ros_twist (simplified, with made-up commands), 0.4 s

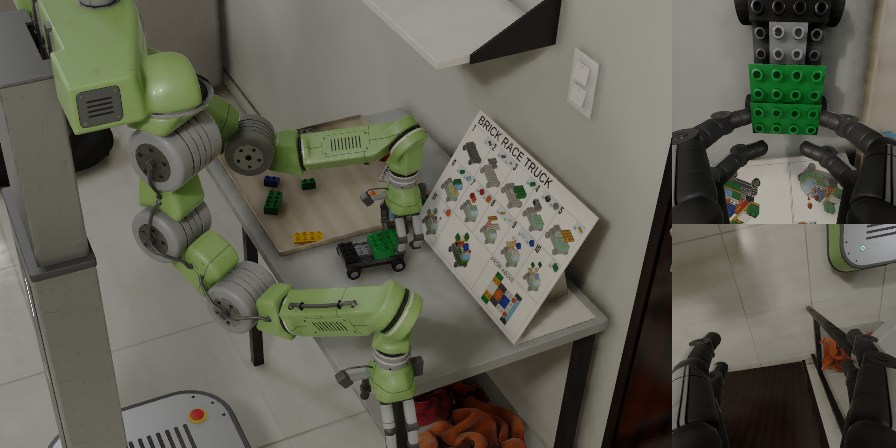R 311 -529 101, 0 0 -100, 14 99 0, 126, tips 18 -74 147, 18 74 147, -18 74 147, -18 -74 147. L 583 -41 47, 0 -2 -100, 15 99 -2, 58, tips 18 38 139, 18 -36 138, -18 -25 137, -18 25 137. Base. Camera -258 -1593 1439, 32 73 -61, 91 -41 0

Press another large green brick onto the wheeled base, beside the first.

right_twist: {linear: {x: 0.000, y: 0.000, z: 0.000}, angular: {x: 0.00, y: 0.00, z: 0.00}}
right_gripper: {position: 0.126}
right_thumb: {thumb_x: 0.000, thumb_y: 0.000, thumb_z: 0.000}
right_index: {index_x: 0.000, index_y: 0.000, index_z: 0.000}
right_middle: {middle_x: 0.000, middle_y: 0.000, middle_z: 0.000}
right_ring: {ring_x: 0.000, ring_y: 0.000, ring_z: 0.000}
left_twist: {linear: {x: 0.000, y: 0.000, z: 0.000}, angular: {x: 0.00, y: 0.00, z: 0.00}}
left_gripper: {position: 0.044}
left_thumb: {thumb_x: 0.000, thumb_y: 0.000, thumb_z: 0.000}
left_index: {index_x: 0.000, index_y: 0.000, index_z: 0.000}
left_middle: {middle_x: 0.000, middle_y: 0.000, middle_z: 0.000}
left_ring: {ring_x: 0.000, ring_y: 0.000, ring_z: 0.000}
cmd_vel: {linear: {x: 0.000, y: 0.000}, angular: {z: 0.000}}
